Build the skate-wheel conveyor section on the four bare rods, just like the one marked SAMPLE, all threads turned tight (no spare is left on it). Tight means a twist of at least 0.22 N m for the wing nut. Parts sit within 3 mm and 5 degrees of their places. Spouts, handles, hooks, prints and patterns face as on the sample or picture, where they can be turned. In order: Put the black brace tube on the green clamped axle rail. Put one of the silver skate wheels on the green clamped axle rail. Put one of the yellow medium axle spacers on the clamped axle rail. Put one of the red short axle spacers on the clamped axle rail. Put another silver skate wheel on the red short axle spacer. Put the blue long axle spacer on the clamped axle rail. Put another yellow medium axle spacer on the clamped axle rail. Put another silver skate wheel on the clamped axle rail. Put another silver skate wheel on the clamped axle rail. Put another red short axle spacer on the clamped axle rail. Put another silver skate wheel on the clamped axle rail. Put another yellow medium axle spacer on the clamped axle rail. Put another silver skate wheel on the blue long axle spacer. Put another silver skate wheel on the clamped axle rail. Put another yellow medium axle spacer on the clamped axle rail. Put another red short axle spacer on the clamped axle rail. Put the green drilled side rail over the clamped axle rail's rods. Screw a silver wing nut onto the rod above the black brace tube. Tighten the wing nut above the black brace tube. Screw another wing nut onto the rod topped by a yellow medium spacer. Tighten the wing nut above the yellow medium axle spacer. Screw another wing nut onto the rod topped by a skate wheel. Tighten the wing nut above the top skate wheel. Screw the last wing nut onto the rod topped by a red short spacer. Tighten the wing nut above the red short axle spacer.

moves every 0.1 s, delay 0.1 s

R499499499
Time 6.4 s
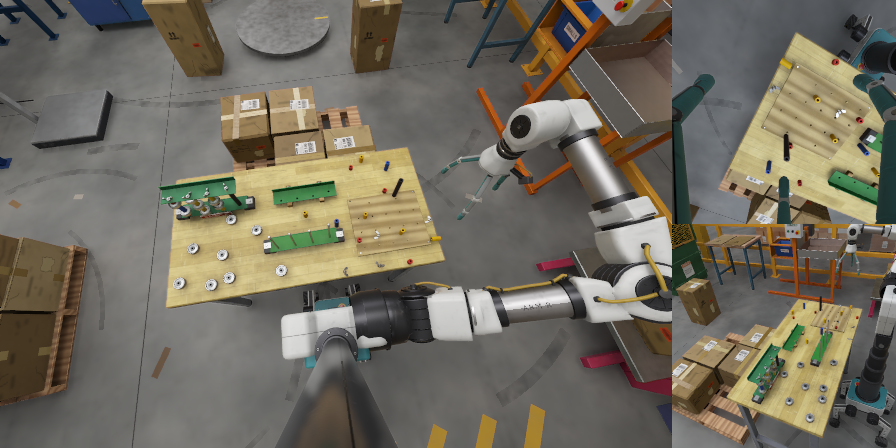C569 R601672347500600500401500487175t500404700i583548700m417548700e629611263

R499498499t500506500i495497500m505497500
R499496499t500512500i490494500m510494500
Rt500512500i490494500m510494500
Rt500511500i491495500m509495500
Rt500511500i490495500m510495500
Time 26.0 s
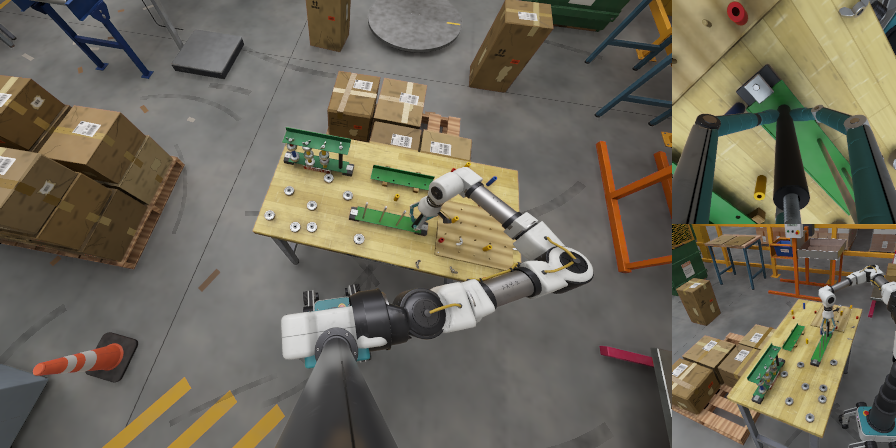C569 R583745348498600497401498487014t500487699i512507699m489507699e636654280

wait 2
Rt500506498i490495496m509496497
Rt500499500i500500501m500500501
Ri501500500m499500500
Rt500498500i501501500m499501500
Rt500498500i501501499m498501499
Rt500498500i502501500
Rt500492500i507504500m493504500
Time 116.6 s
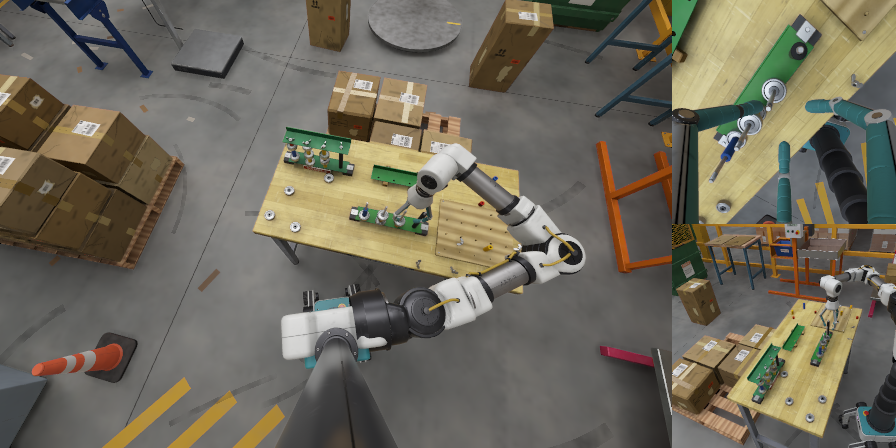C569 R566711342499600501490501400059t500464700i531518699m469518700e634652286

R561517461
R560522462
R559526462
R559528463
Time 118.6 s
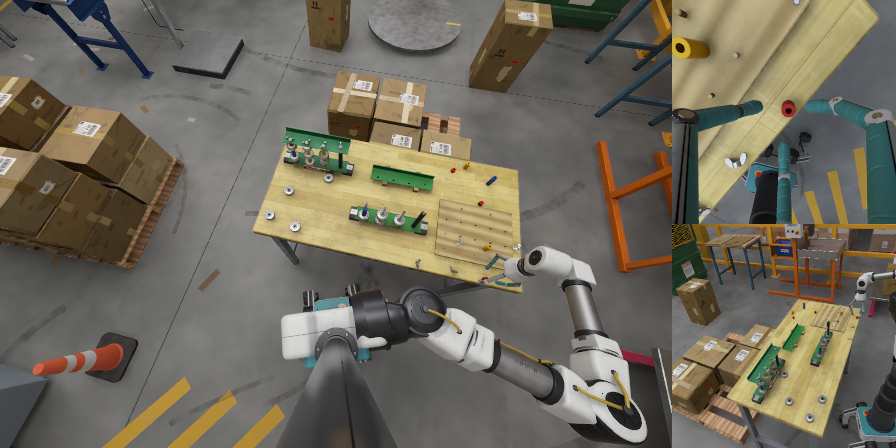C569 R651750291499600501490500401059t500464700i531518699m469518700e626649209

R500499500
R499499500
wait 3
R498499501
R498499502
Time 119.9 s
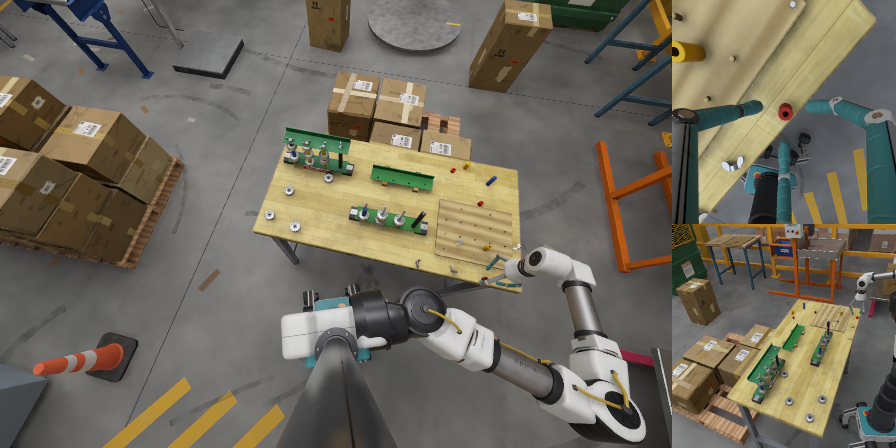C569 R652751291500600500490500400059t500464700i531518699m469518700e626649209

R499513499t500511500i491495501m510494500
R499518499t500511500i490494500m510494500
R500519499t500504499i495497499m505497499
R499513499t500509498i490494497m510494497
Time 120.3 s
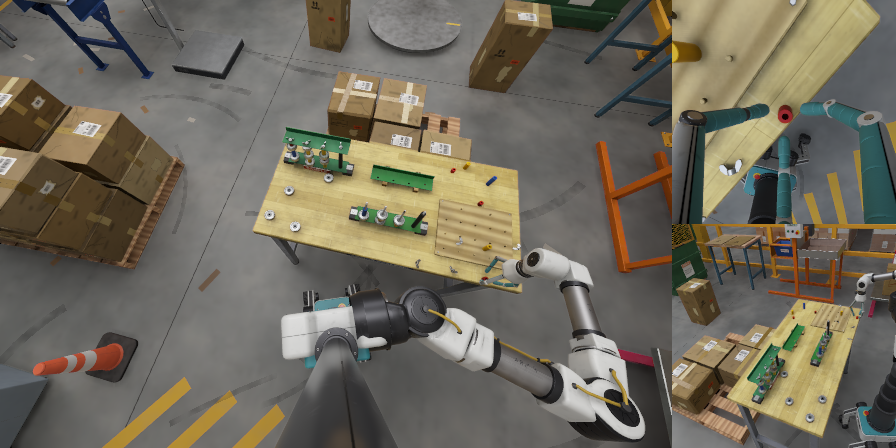C569 R652754290499600500490500400040t500475700i524514700m478513700e627650209

R499507500500500499500t500502500i498499500m502498500
Rt500506499i493496498m507496498
Rt500496501i503502501m496502501
Rm496502501
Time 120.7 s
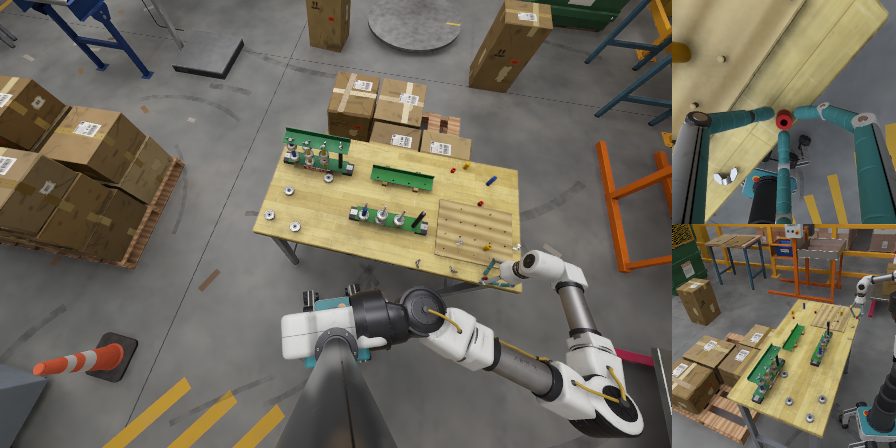C569 R652757290500600500490500401027t500480699i517510698m483510698e627650210

hold
Rt500502501i499499501m501499501
Rt500504500i497498500m504498500
Rt500505500
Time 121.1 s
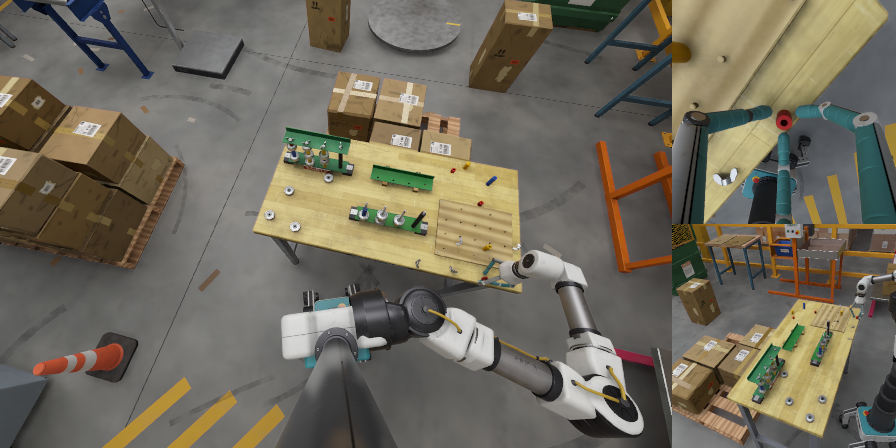C569 R652757290500600500490500400033t500477699i519511699m480511699e627650210

Rt500505500i496498500m504498500
Rt500505500m504498500
Rt500505500i497498500m504498500
Rt500505500i496498500m504498500
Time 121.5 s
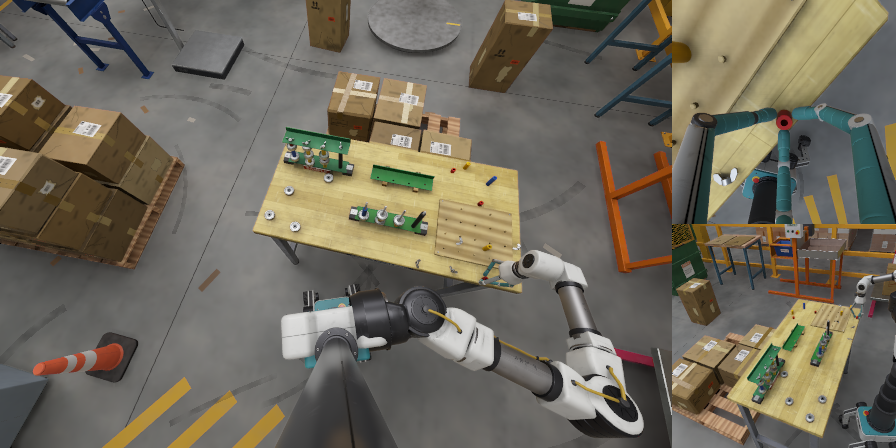C569 R652757290500600500490500400021t500484700i515509699m486508699e627650210

Rt500505500i496498500m504497500
Rt500503499i497498499m503498499
Rt500507497i491494496m510494496
Rt500512495i485491494m516490493
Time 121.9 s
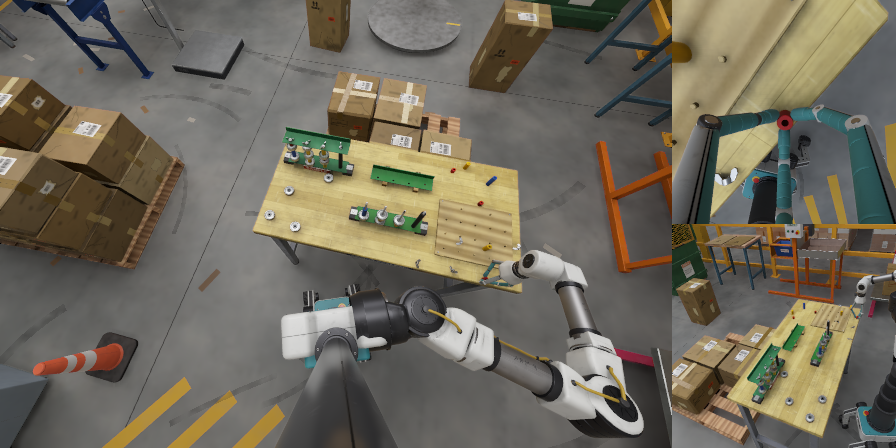C569 R652757290500600500490500400016t500487700i513508700m487508700e627650210

Rt500513495i484490493m518489492
Ri484491493
R499494500e500504500
R498488501i484492494
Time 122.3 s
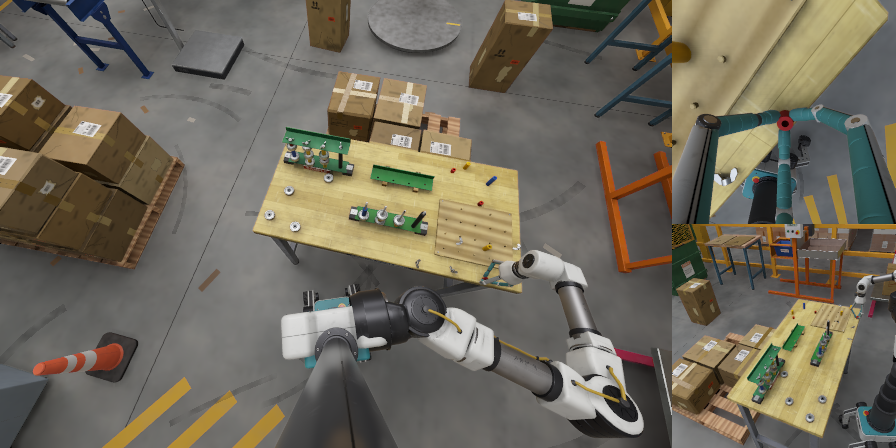C569 R652757290500600500490500400014t500489699i512507699m488507699e627650210

R494480503
R488474507
R475471516
R462470524499500500500e506495511
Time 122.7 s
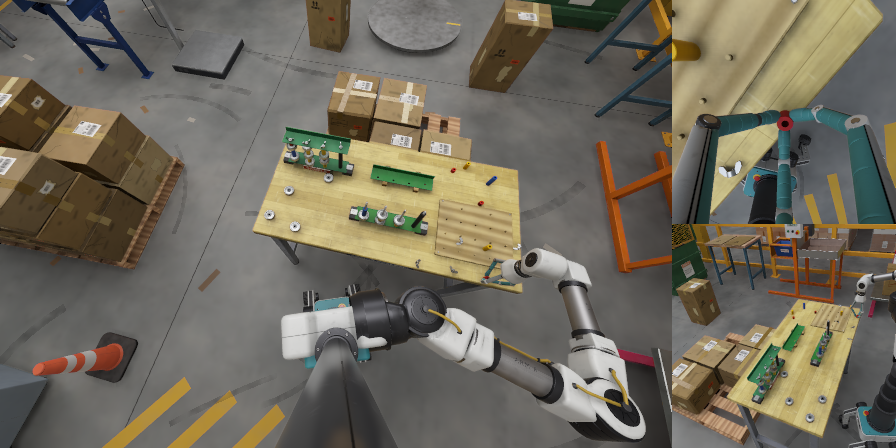C569 R651752291500600501490501400014t500489699i512507699m488507699e627649209

R452469532e510497520
R447469535e512499525
R445469537e513500527
R444469537
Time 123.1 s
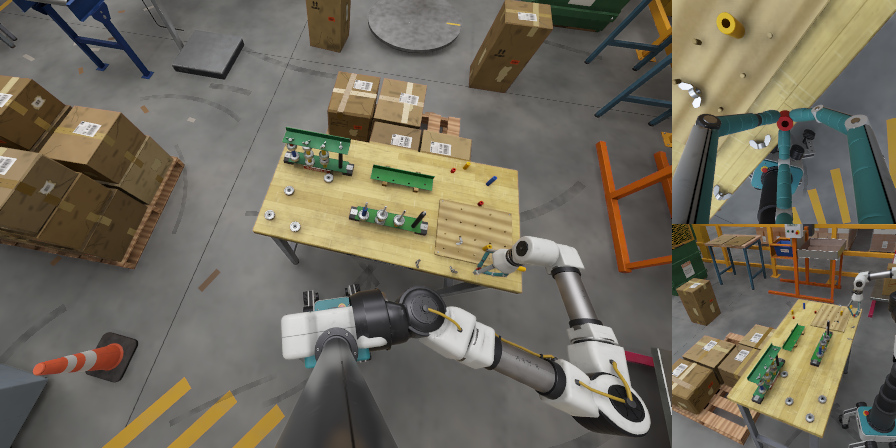C569 R639744299500600500490500400014t500489699i512507699m488507699e629647213

R444469537
R444469537
R444469536e515504543
R444470536e514505548
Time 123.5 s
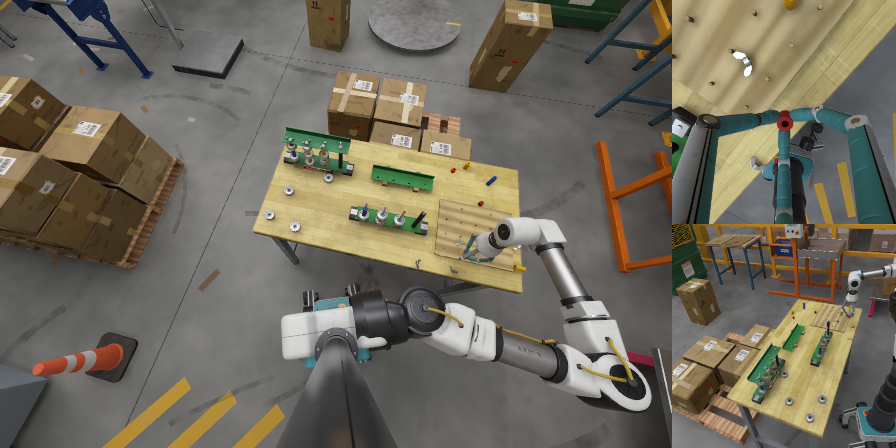C569 R624735309501600500490500400014t500489699i512507699m488507699e633647224

R444469536i484493494e513507552
R444470536e511507557
R444469536
R444469536
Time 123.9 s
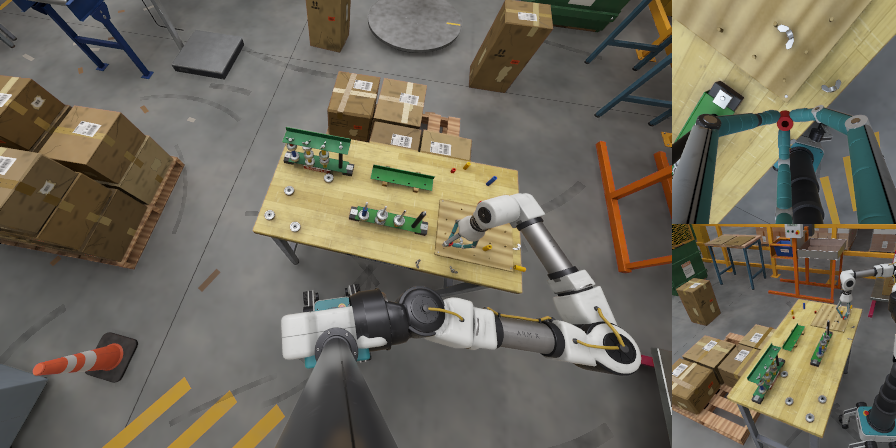C569 R605725322500600500490500400014t500489699i512507699m488507699e638649240

R444469536
R444470536
R443473536
R443476536
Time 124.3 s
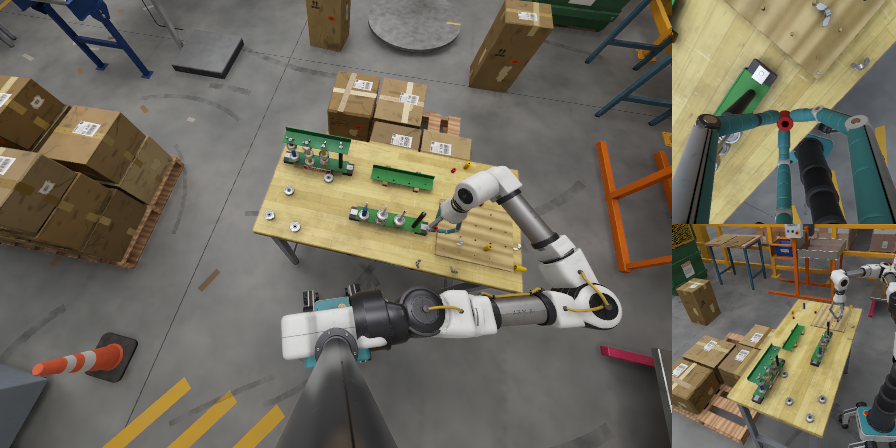C569 R588715333500600500490500400014t500489699i512508699m488507699e639650262

R445480534
R449484532e483500561
R459490525
R469495518
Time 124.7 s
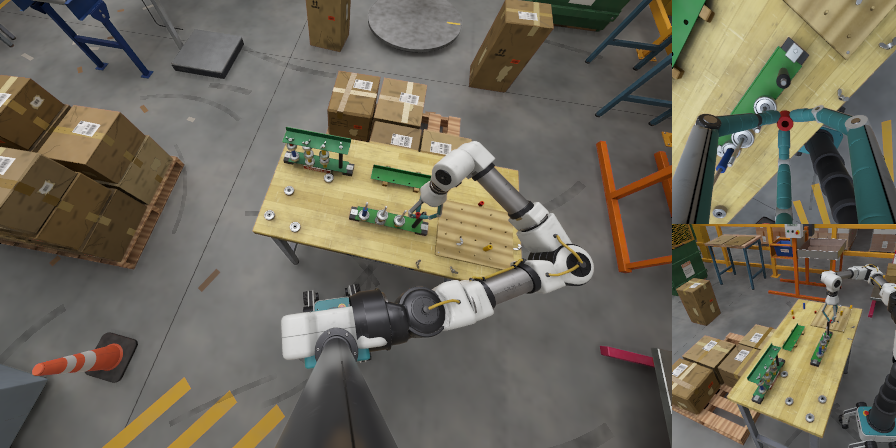C569 R573709343500600499490499400014t500489699i512508699m488507699e634652285

R482499509501500501500
hold
hold
R498499499
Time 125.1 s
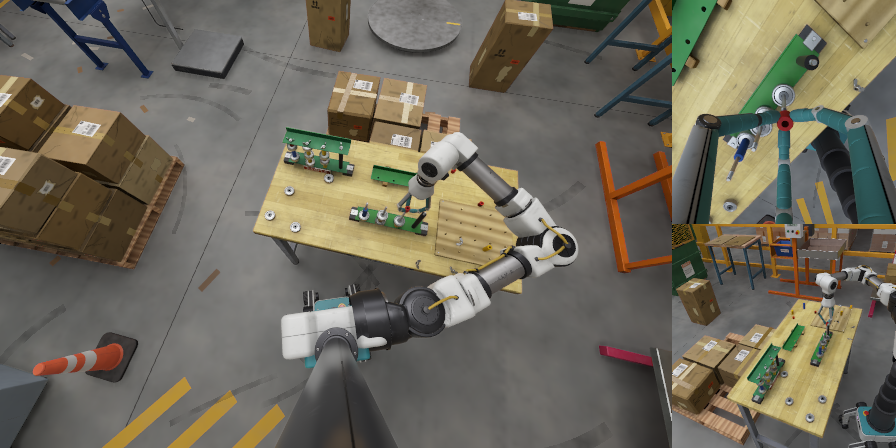C569 R564709349500600500490500400014t500489699i512508699m488507699e631652294

hold
hold
hold
hold
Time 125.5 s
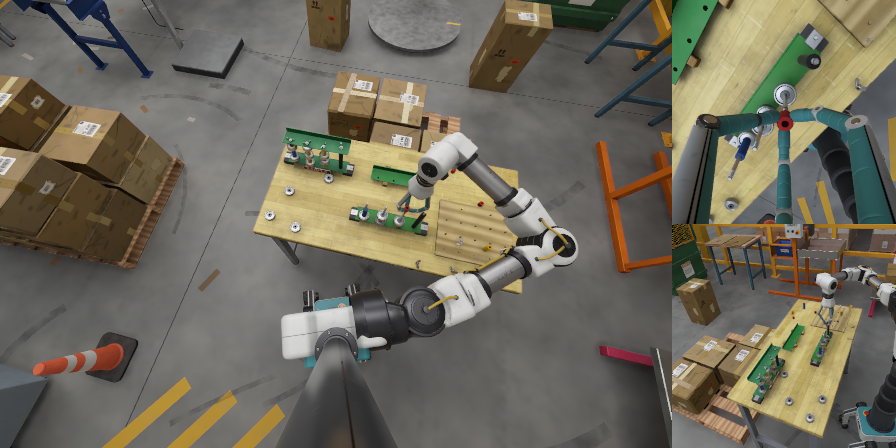C569 R564709350499600500490500400014t500489699i512508699m488507699e631652294

R499498497t499511496m519490491
R500498497
hold
hold
R499499498
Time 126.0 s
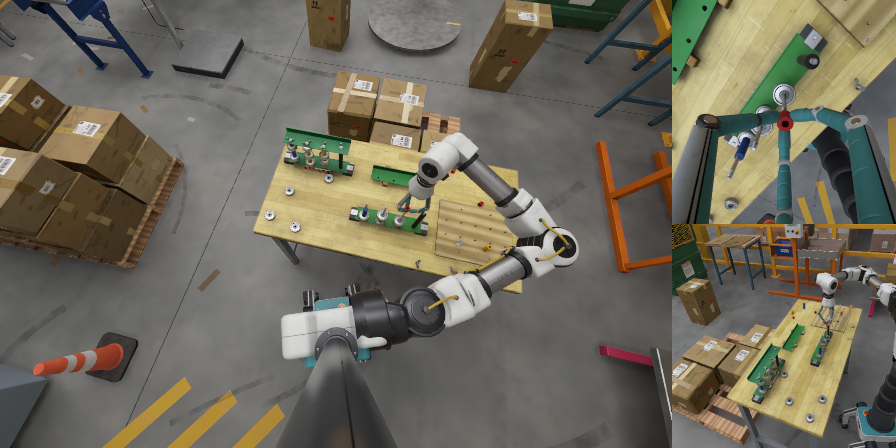C569 R564709349499600500490500400014t500489699i512508699m488508699e631652294

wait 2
R499503499
R499507500
R499511501
R499513500
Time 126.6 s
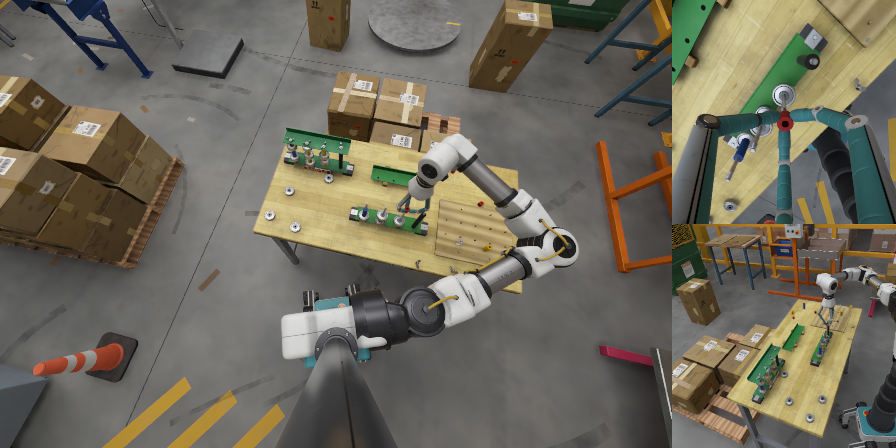C569 R564710349499600500490500400014t500489699i512508699m488508699e631653294

R499518500
R499525499
R499535499
R499543498
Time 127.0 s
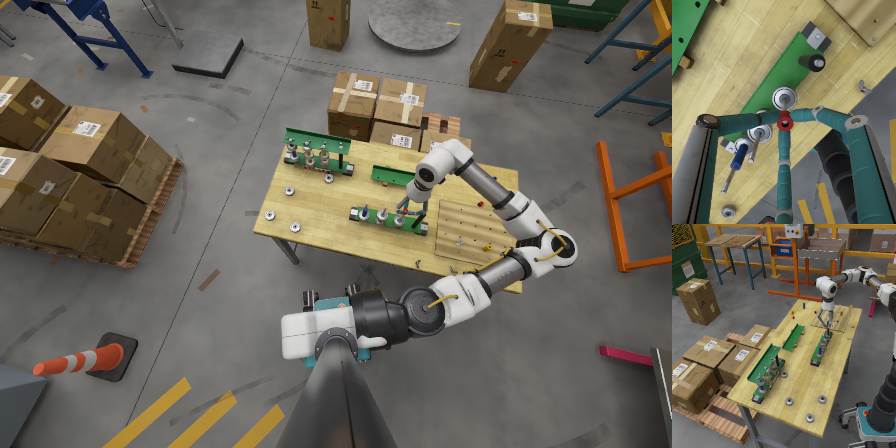C569 R564717350499600500490500400014t500489699i512508699m488508699e631654293

R499546498
R498544498
R498535498
R498526499
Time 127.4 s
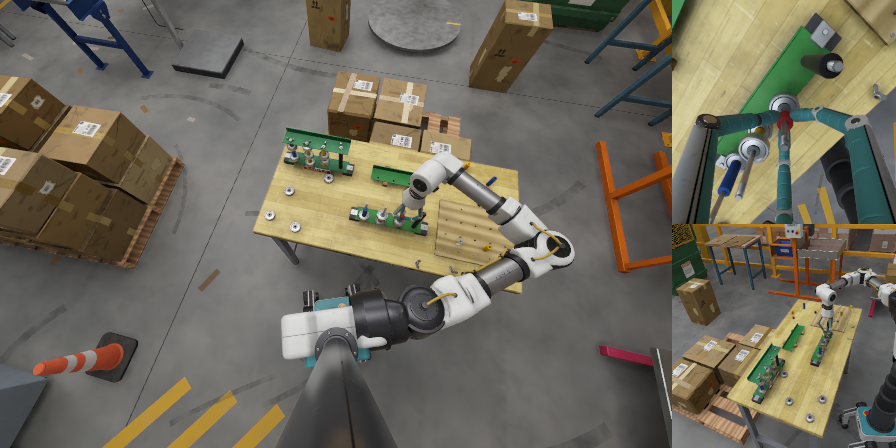C569 R564729350500600500490500400014t500488699i512507699m488507699e632657292

R499515498
hold
hold
hold
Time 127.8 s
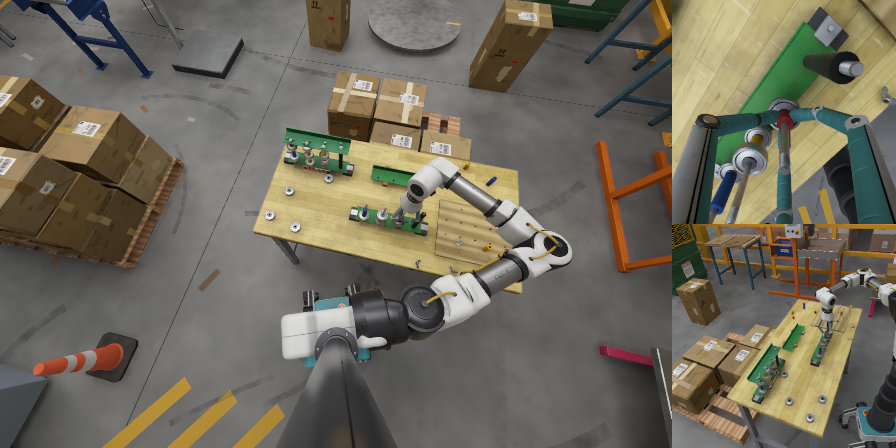C569 R564736350499600500490500400014t500488699i512507699m488507699e631658292

Rt499508498i488495496m514492495
R499499499t500503500i496498499m505497499
Rt500499500i501500500m499500500
Ri501501500m499501500
Rt500499500i501501500m499501500
Rt500498500i502501500m499501500
Rt500493500i505503500m495503500
Rt500487500i510506500m490506500
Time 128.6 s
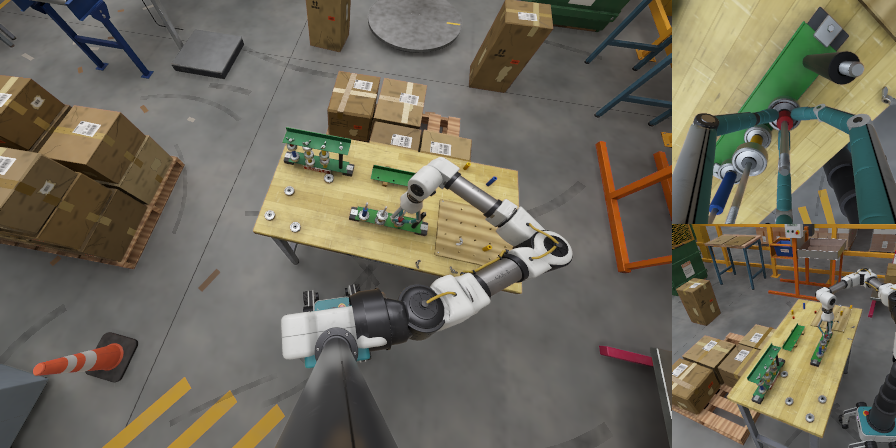C569 R564736350499600500490500400020t500485699i515508699m486509699e632658292

Rt500484500i514508500m486508500
Rt500484500i514508500m486508500
Ri509505500m491505500
hold
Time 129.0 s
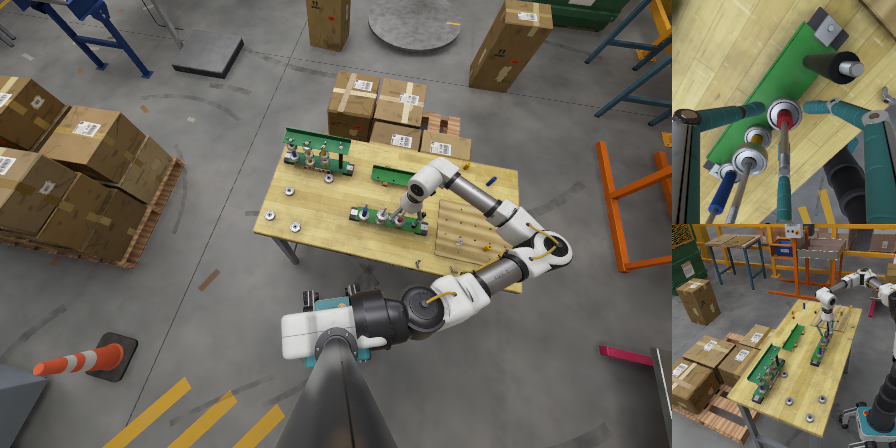C569 R564736350499600500490500400057t500465699i530517699m470518699e632658292

R499498499
R499492499
R498483499
R495468499
R490454499
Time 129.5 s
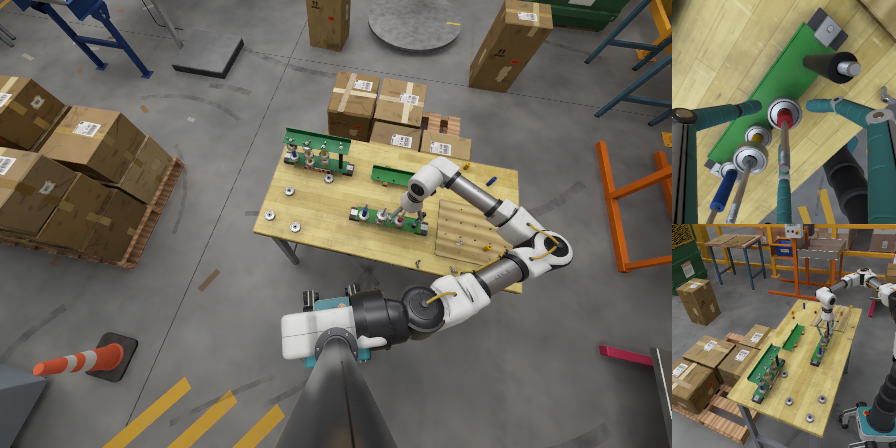C569 R564735350499600500490500400062t500463699i532519699m468519699e632658292

R481443499e494488515
R471440498
R457447498
R445459498
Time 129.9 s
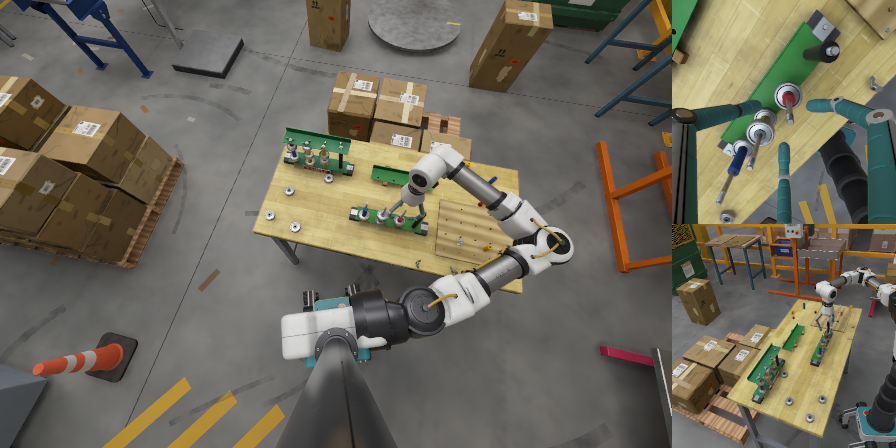C569 R561721350499600500490500400062t500463699i532519699m468519699e630654296

R434475498
R428487498
R425498498
R425505497
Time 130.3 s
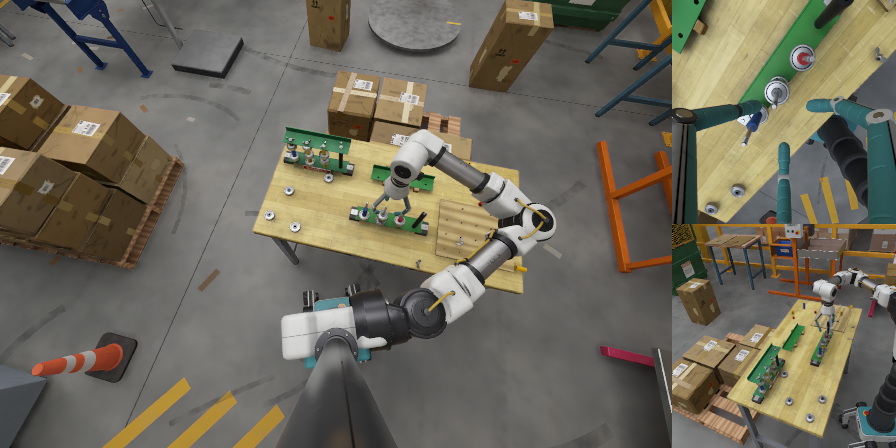C569 R542708349500600500490500400062t500463699i532519699m468519699e620651312

R427514497
R429521497500500500500
R431528498
R432532498e447513535
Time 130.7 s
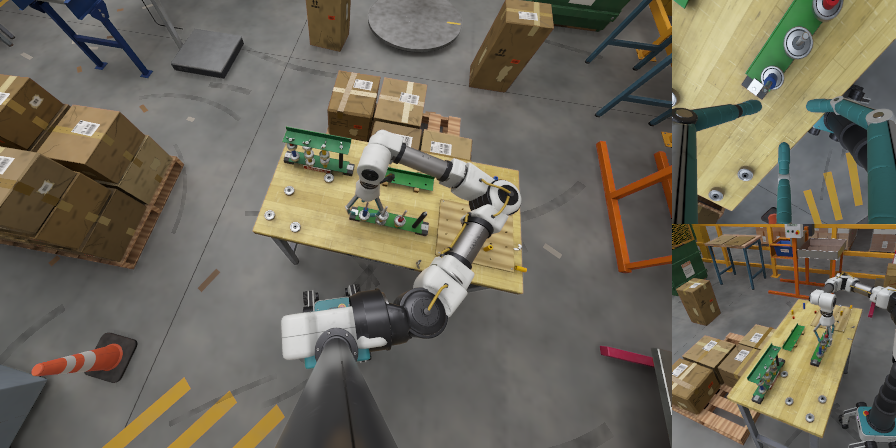C569 R520711349500600500490500400062t500463699i532519699m468519699e604653329

R433534497
R434535497
R434535497
R434536498
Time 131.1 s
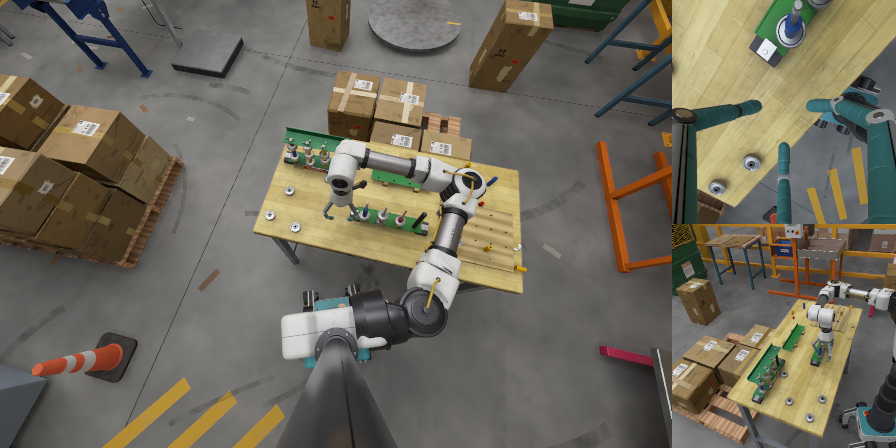C569 R499722349501600500490500400062t500463699i532519699m468519699e586658341

R434535498
R434535498
R434535497
R435536497
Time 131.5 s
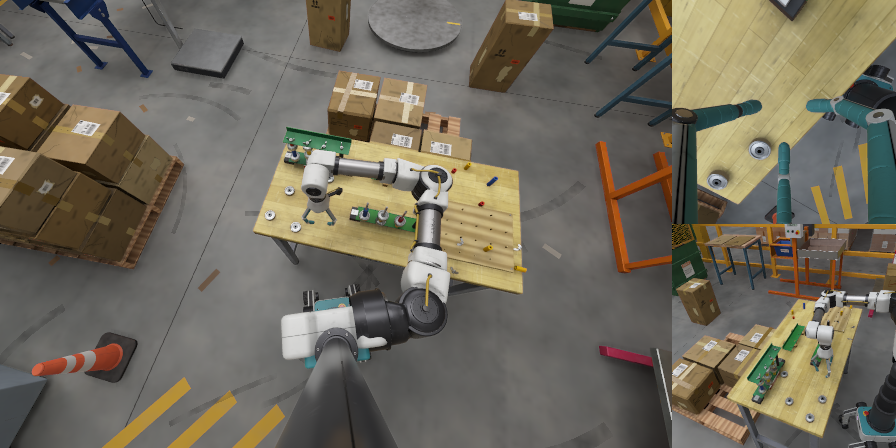C569 R479734349501600499490500400062t500463699i532519699m468519699e567664347

R438534497
R443531498
R454524498
R466517499
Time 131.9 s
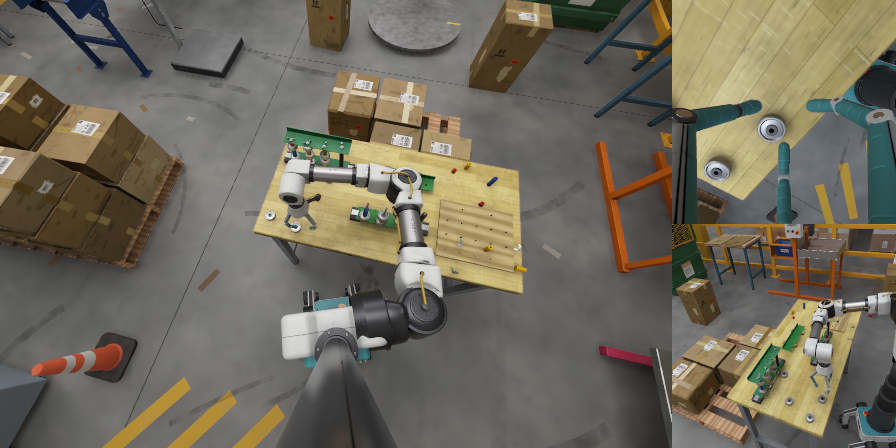C569 R460745348501600499490500400062t500463699i532519699m468519699e548670349

R480510499
hold
R496501499
hold
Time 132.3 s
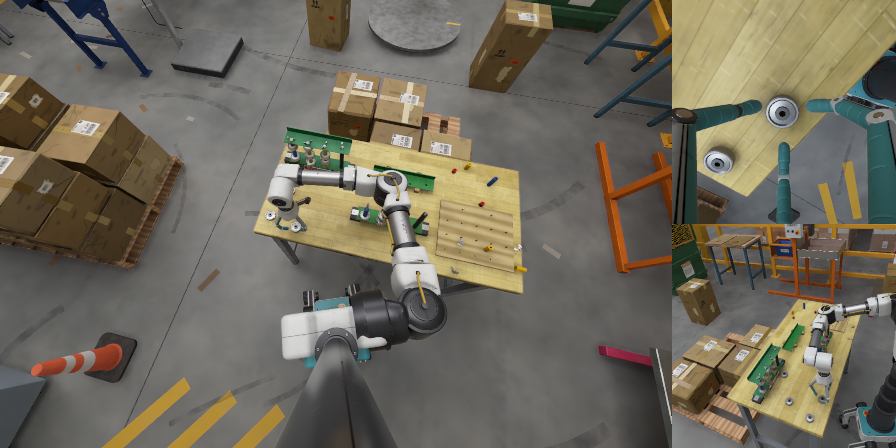C569 R452750349500600500490500400062t500463699i532519699m468519699e541673348

hold
R499506499
R499513499
R499520499
R499520499
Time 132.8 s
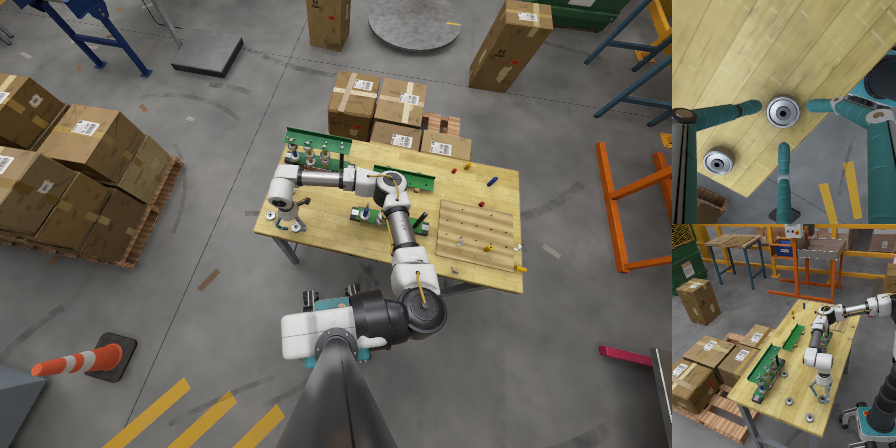C569 R452751349500600500490500400062t500463699i532519699m468519699e540674348

R499515499
hold
hold
hold
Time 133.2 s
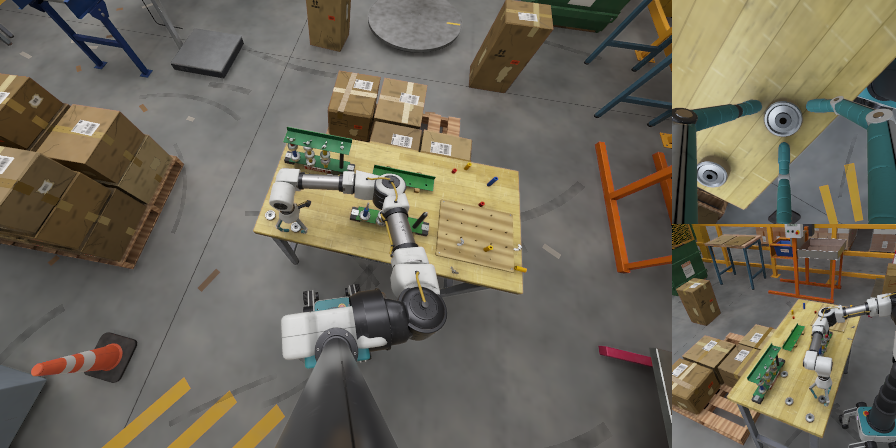C569 R452757349500600500490500400062t500463699i532519699m468519699e540677348

hold
Rt500502500i498499500m502499500
Rt500505500i496498500m504498500
hold
Rt500505500i496498500m504498500
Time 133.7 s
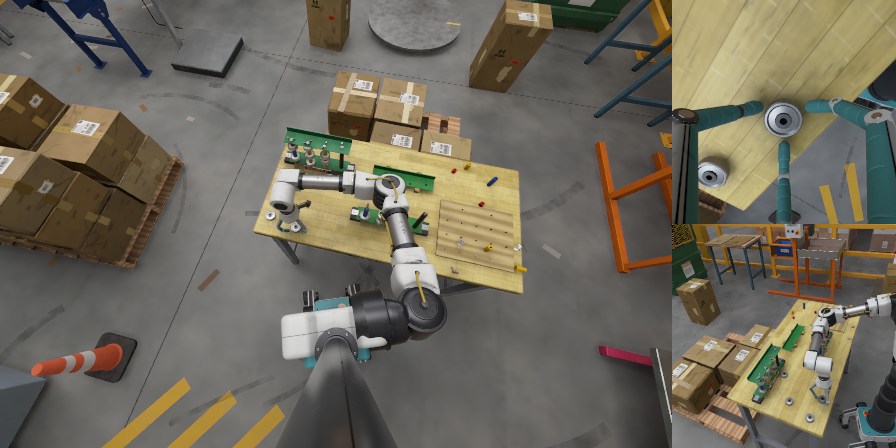C569 R451757349500600500490500400056t500466699i530517699m470518699e540677348

Rt500505500i496498500m504497500
Ri496498500
Rt500505500i496498500m504497500
Rt500505500i496498500m504498500
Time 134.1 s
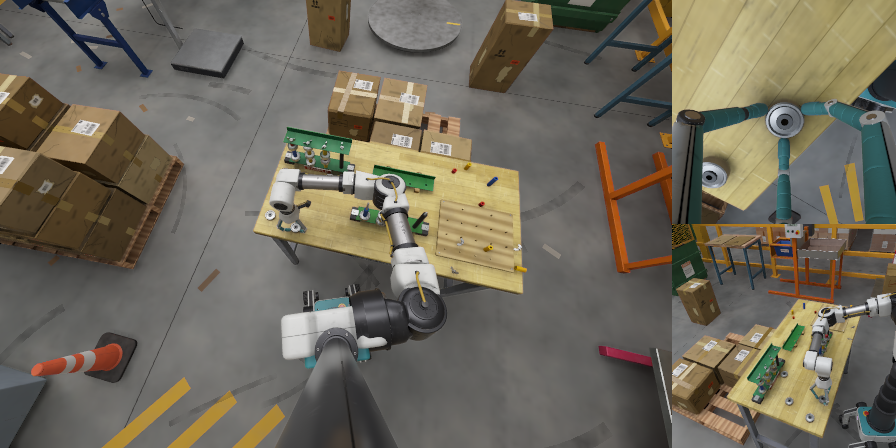C569 R451757349500600500490500400045t500472700i525515699m475514699e540677348

Rt500499500i501500500m504498500
Rt500504499i494496499m506497499
Rt500510497i487492496m512493496
Rt500515496i481490495m516490495
hold
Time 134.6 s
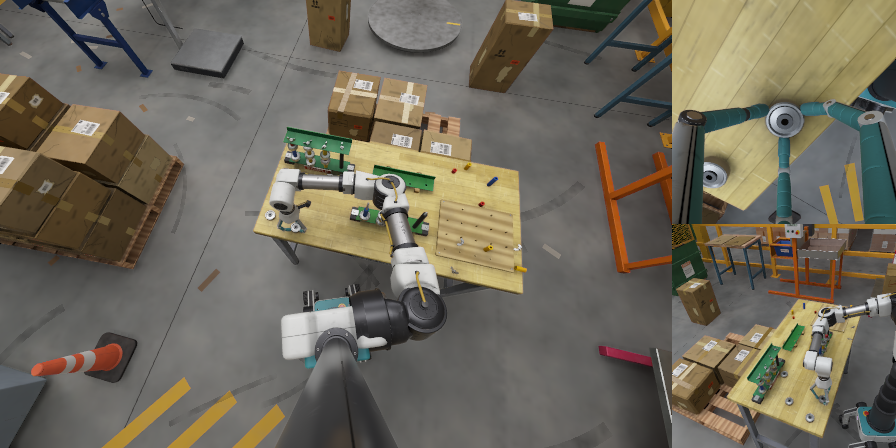C569 R451757349500600500490500400042t500473699i525514699m477514699e540677348

R499494499m516490495
R500488499i483490495
R504480499
R511473499
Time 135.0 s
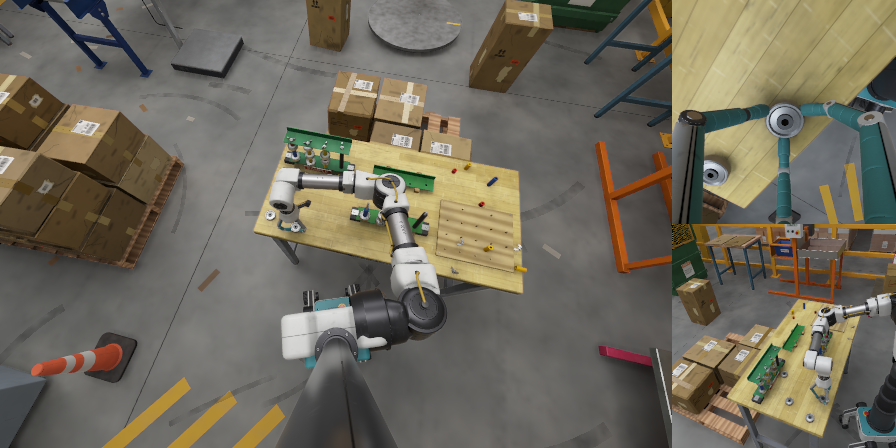C569 R452755349500600500490500400042t500474699i524515699m477513699e540676348

R526468499
R542466500
R554465499
R560464500
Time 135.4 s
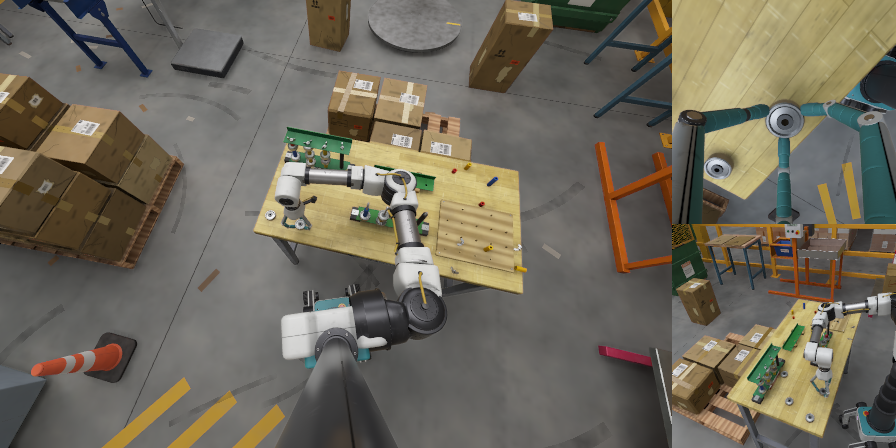C569 R460746349500600500490500400042t500474699i524515699m477513699e547672349

R561464499
R561464499
R561464499e562479487
R561464499e560478484
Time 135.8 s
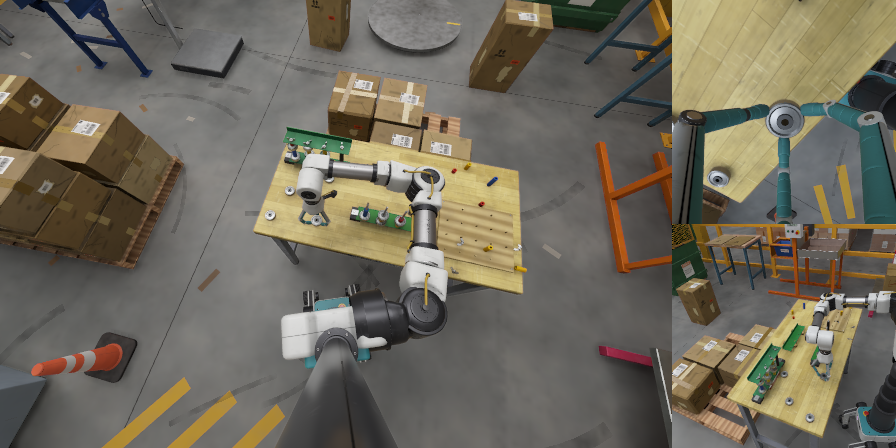C569 R476736349499600500490500400042t500474699i524515699m477513699e566666347

R561463499
R562464499
R561463499
R562464499
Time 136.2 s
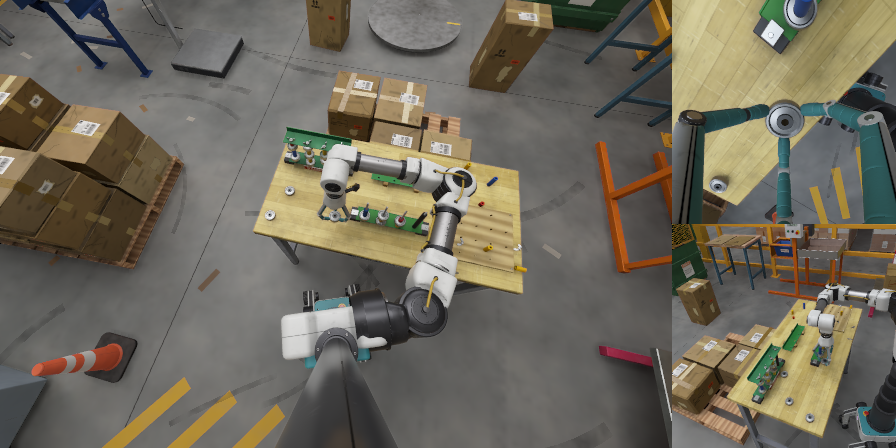C569 R498724349499600500490500400042t500474699i524515699m477513699e584659342

R561463499
R562464499
R563467499
R564471499
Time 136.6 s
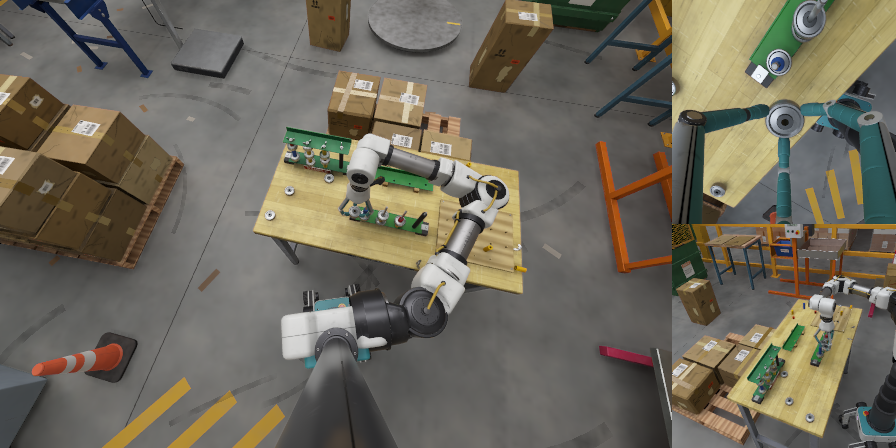C569 R517713349499600500490500400042t500474699i524515699m477513699e601654332

R566477499i483489495
R568483499e549492446
R569488499
R569493499
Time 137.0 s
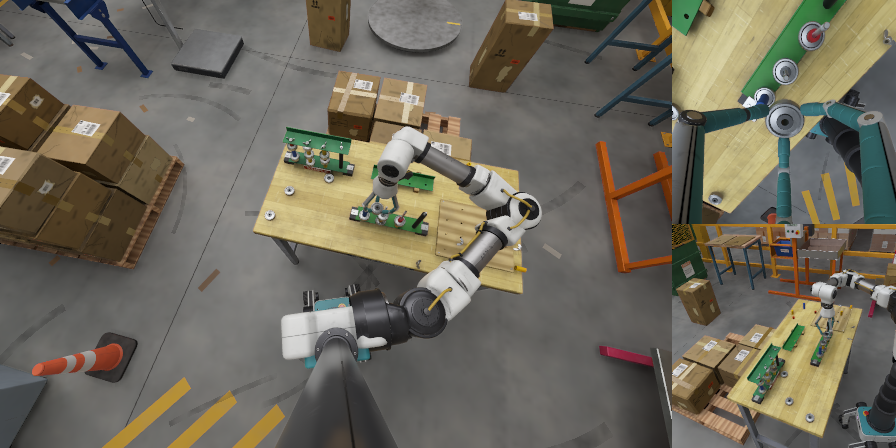C569 R538706349499600500490500400041t500474699i524514699m477513699e616652318

R565497498
R559501499
R545505499
R531508499
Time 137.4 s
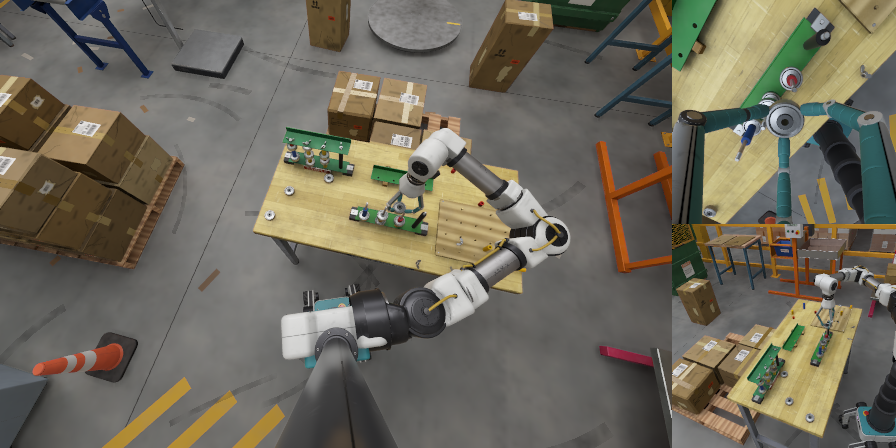C569 R556706349499600500490500400041t500474699i524514699m477513699e628651301

R517507499
hold
hold
hold
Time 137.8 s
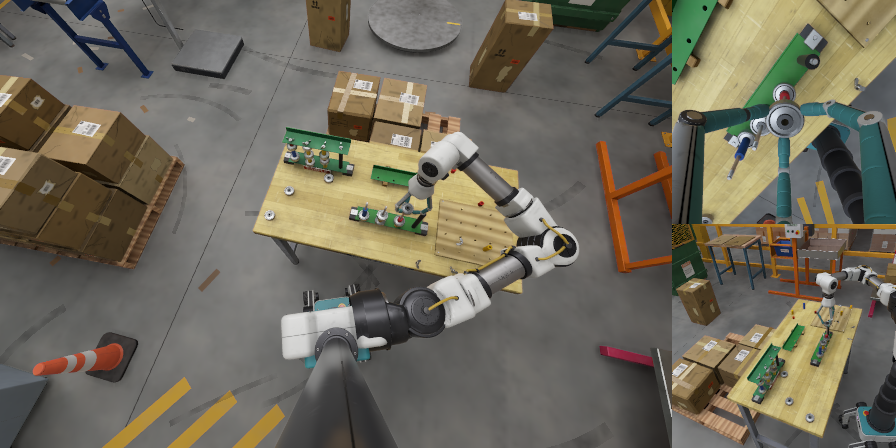C569 R564708349499600500490500400041t500474699i524514699m477513699e631652294

hold
R498502499
R498505499
R498508499
R499510499
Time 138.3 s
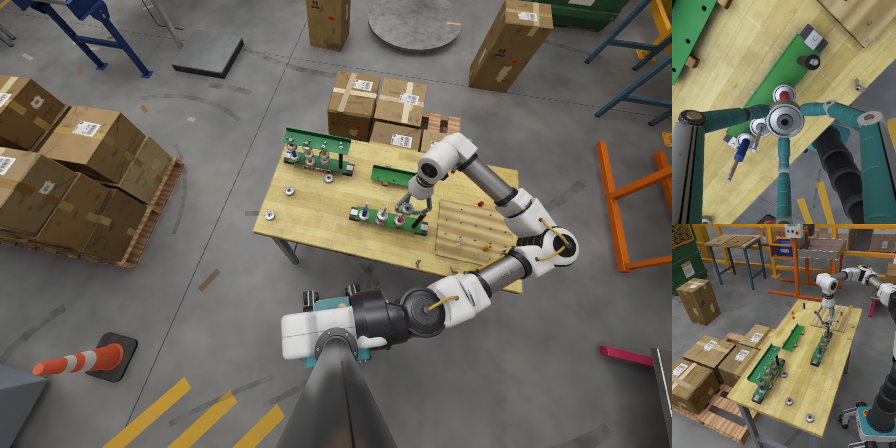C569 R564710349500600500490500400041t500474699i524514699m477513699e631652294

R499514499
R499520499
R499528499
R499535499
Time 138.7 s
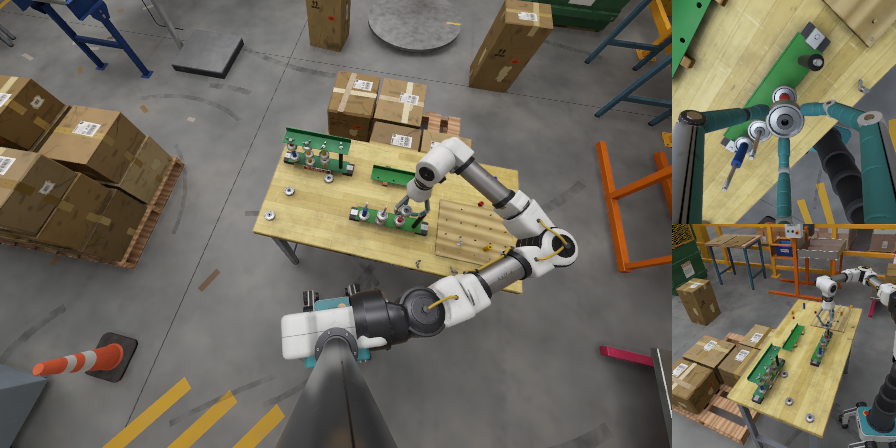C569 R564715350500600500490500400041t500474699i524514699m477513699e631653293

R499536499
R499534499
R499527498
R499519498
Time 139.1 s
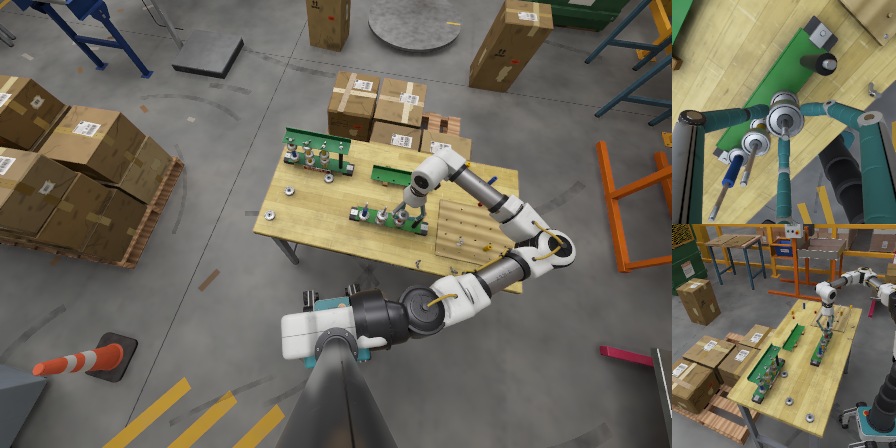C569 R564725350500600500490500400042t500474699i524514699m477514699e631655293

R499511498
hold
R498501499
hold
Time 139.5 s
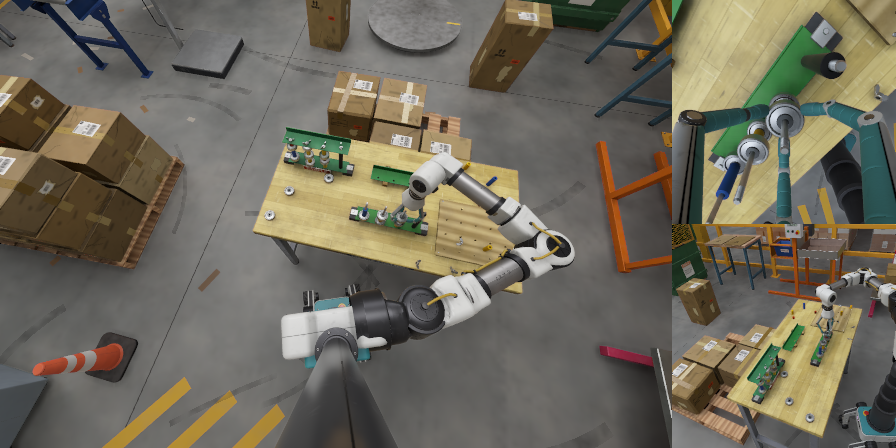C569 R564730349500600500490500400042t500474699i524514699m477514699e632656292

hold
Rt500512497i482489494m516489494
Rt500509498i487492496m512492496
Rt500503499i496497499m504497499
Rt500499500i501500500m500501500
Rt500499500i501501500m499501500
Rt500499500i501501500m498501500
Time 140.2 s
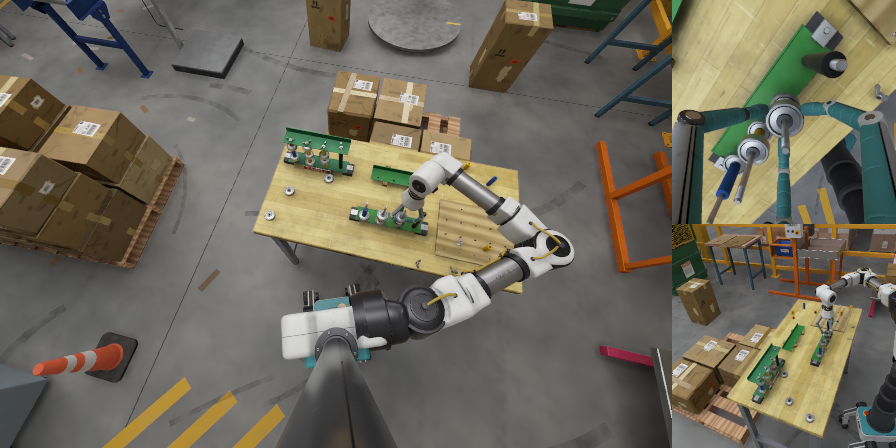C569 R564730350500600500490500400044t500472699i525514699m476514699e632657292

Rt500498500i502501500m498501500
Rt500494500i505503500m495503500
Rt500494500m495503500
Rt500495500
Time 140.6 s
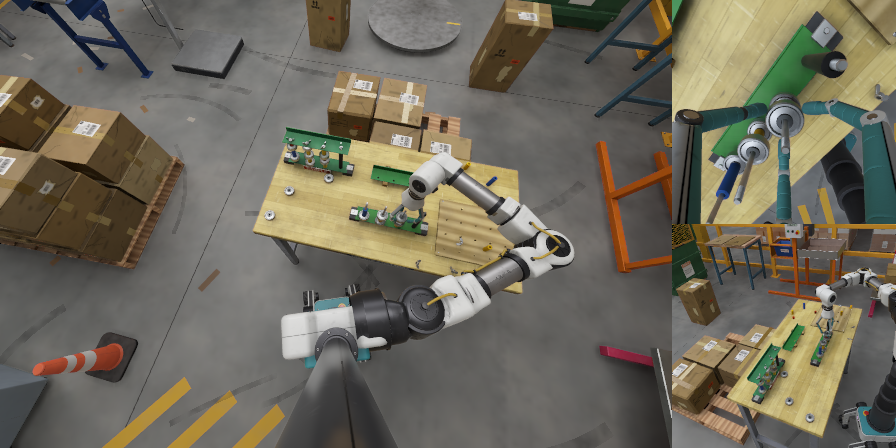C569 R564730350500600500490500400050t500469699i528516699m473516699e632657292

Rm498501500
R499498499
R499492499
R501484499
